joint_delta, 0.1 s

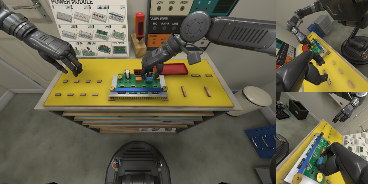R joints 123 40 -102 106 124 -54 -33, 458 -53 93, 0 0 -100, 1 100 0, 12, tips 15 28 124, 15 66 125, 6 45 62, -10 43 56, -22 42 51. L joints 126 65 -98 97 135 -86 -65, 444 268 146, 0 0 -100, 17 98 0, 34, tips 15 -22 124, 24 -71 125, 7 -71 125, -10 -40 66, -21 -39 60. Torso joints 149. Base. Head 0 45. Camera 180 1 410, 54 0 -84, 0 -100 0

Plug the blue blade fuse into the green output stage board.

R499502500500500500498488t502520494i503479493m500499501r500500500l501499500 L500500500500500500500501t500500500i500500500m500500500r500500500l500500500 B500500500
